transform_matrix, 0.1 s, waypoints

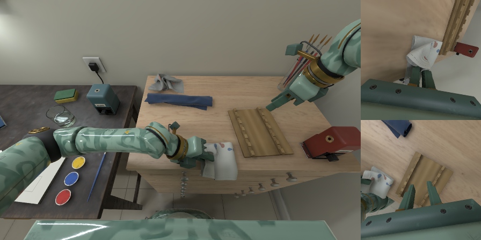R 460 -297 963, 17 19 -97, 71 -71 -1, 30. L 324 -94 843, 0 -76 -65, -1 -65 76, 7. Base. Head 0 55. Camera 172 0 1281, 57 0 -82, 0 -100 0
right matrix: 0.686 0.707 0.172 0.460 0.682 -0.707 0.189 -0.297 0.255 -0.012 -0.967 0.963; gripper: 0.030
left matrix: 1.000 -0.008 0.000 0.324 -0.006 -0.648 -0.762 -0.094 0.006 0.762 -0.648 0.843; gripper: 0.007
base: 0.000 0.000 0.000
head: 0.001 0.958

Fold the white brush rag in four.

right matrix: 0.686 0.707 0.172 0.460 0.682 -0.707 0.189 -0.298 0.256 -0.012 -0.967 0.963
left matrix: 1.000 -0.008 -0.001 0.328 -0.006 -0.669 -0.744 -0.096 0.005 0.744 -0.669 0.840; gripper: 0.005
head: 0.001 0.954
